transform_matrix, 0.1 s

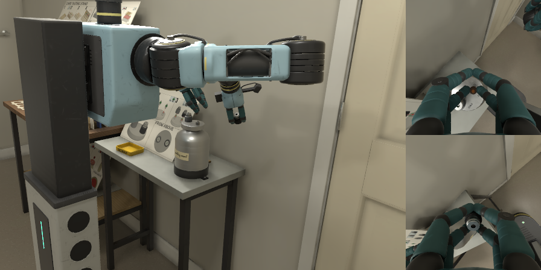R 446 -115 274, 50 16 -85, -56 -69 -46, 0, tips 19 -5 130, 19 7 130, -19 5 130, -19 -6 130. L 452 73 274, 35 -40 -85, -76 -65 -1, 0, tips 19 5 131, 19 -8 131, -19 -13 131, -19 13 131. Base. Camera -413 -844 588, 66 68 -32, 73 -68 4
right matrix: 0.657 -0.562 0.502 0.446 -0.708 -0.689 0.156 -0.115 0.259 -0.458 -0.851 0.274; gripper: 0.000; thumb: 0.019 -0.005 0.130; index: 0.019 0.007 0.130; middle: -0.019 0.005 0.130; ring: -0.019 -0.006 0.130
left matrix: 0.546 -0.761 0.349 0.452 -0.646 -0.648 -0.403 0.073 0.533 -0.006 -0.846 0.274; gripper: 0.000; thumb: 0.019 0.005 0.131; index: 0.019 -0.008 0.131; middle: -0.019 -0.013 0.131; ring: -0.019 0.013 0.131
base: 0.000 0.000 0.000

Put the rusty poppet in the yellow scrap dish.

right matrix: 0.657 -0.562 0.503 0.446 -0.708 -0.689 0.155 -0.115 0.259 -0.458 -0.850 0.274; thumb: 0.018 0.004 0.126; index: 0.019 -0.009 0.122; middle: -0.019 -0.009 0.122; ring: -0.019 0.009 0.122
left matrix: 0.578 -0.728 0.368 0.443 -0.618 -0.685 -0.385 0.122 0.532 -0.005 -0.846 0.288; thumb: 0.019 0.003 0.130; index: 0.019 -0.004 0.129; middle: -0.019 -0.007 0.129; ring: -0.019 0.007 0.129
